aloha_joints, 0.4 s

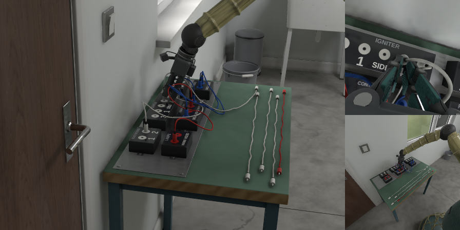R joints 128 18 19 82 -48 -37 39, 948 -268 77, 33 -5 -94, -15 -99 0, 11. Torso joints 512. Camera 845 1581 802, 5 -91 -40, -100 -6 2
[2.235, 0.308, 0.326, 1.436, -0.838, -0.638, 0.681, 0.10, 0.512]

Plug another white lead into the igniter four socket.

[2.212, 0.302, 0.318, 1.432, -0.839, -0.616, 0.684, 0.00, 0.512]
